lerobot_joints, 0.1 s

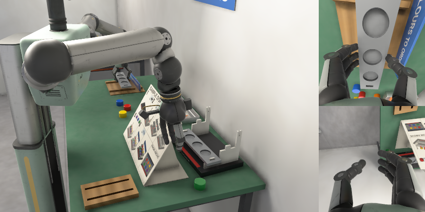R joints 137 62 -126 110 -82 18 27, 499 -367 1132, 13 4 -99, -31 95 0, 29, tips 0 -24 145, 23 23 147, 0 22 147, -23 22 147. L joints 61 103 -98 60 -60 22 -108, 156 822 898, 0 1 -100, 95 32 0, 62, tips 0 42 145, 23 -38 146, 0 -38 146, -23 -38 146. Torso joints 785. Base. Camera 466 -1142 1617, -2 90 -43, 100 3 1
{"right_j1.pos": 137.1, "right_j2.pos": 61.7, "right_j3.pos": -125.8, "right_j4.pos": 110.4, "right_j5.pos": -82.2, "right_j6.pos": 18.2, "right_j7.pos": 26.7, "right_grip.pos": 23, "right_thumb_x.pos": 0.0, "right_thumb_y.pos": -24.2, "right_thumb_z.pos": 145.0, "right_index_x.pos": 23.0, "right_index_y.pos": 22.6, "right_index_z.pos": 146.6, "right_middle_x.pos": 0.0, "right_middle_y.pos": 22.3, "right_middle_z.pos": 146.6, "right_ring_x.pos": -23.0, "right_ring_y.pos": 22.5, "right_ring_z.pos": 146.7, "left_j1.pos": 61.1, "left_j2.pos": 102.8, "left_j3.pos": -97.7, "left_j4.pos": 59.8, "left_j5.pos": -60.5, "left_j6.pos": 22.4, "left_j7.pos": -108.4, "left_grip.pos": 49, "left_thumb_x.pos": 0.0, "left_thumb_y.pos": 42.1, "left_thumb_z.pos": 144.7, "left_index_x.pos": 23.0, "left_index_y.pos": -38.0, "left_index_z.pos": 146.3, "left_middle_x.pos": 0.0, "left_middle_y.pos": -37.9, "left_middle_z.pos": 146.5, "left_ring_x.pos": -23.0, "left_ring_y.pos": -37.9, "left_ring_z.pos": 146.4, "t1.pos": 785.5, "forward.pos": 0.0, "left.pos": 0.0, "turn_left.pos": 0.0}

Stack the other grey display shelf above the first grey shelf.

{"right_j1.pos": 137.1, "right_j2.pos": 61.7, "right_j3.pos": -125.8, "right_j4.pos": 110.4, "right_j5.pos": -82.1, "right_j6.pos": 18.2, "right_j7.pos": 26.7, "right_grip.pos": 23, "right_thumb_x.pos": 0.0, "right_thumb_y.pos": -24.6, "right_thumb_z.pos": 145.0, "right_index_x.pos": 23.0, "right_index_y.pos": 22.8, "right_index_z.pos": 146.6, "right_middle_x.pos": 0.0, "right_middle_y.pos": 22.2, "right_middle_z.pos": 146.5, "right_ring_x.pos": -23.0, "right_ring_y.pos": 22.6, "right_ring_z.pos": 146.6, "left_j1.pos": 62.7, "left_j2.pos": 108.3, "left_j3.pos": -97.2, "left_j4.pos": 73.0, "left_j5.pos": -59.8, "left_j6.pos": 17.1, "left_j7.pos": -102.1, "left_grip.pos": 38, "left_thumb_x.pos": 0.0, "left_thumb_y.pos": 16.5, "left_thumb_z.pos": 139.7, "left_index_x.pos": 23.0, "left_index_y.pos": -24.1, "left_index_z.pos": 144.3, "left_middle_x.pos": 0.0, "left_middle_y.pos": -24.3, "left_middle_z.pos": 144.5, "left_ring_x.pos": -23.0, "left_ring_y.pos": -24.3, "left_ring_z.pos": 144.5, "t1.pos": 785.5, "forward.pos": 0.0, "left.pos": 0.0, "turn_left.pos": 0.0}
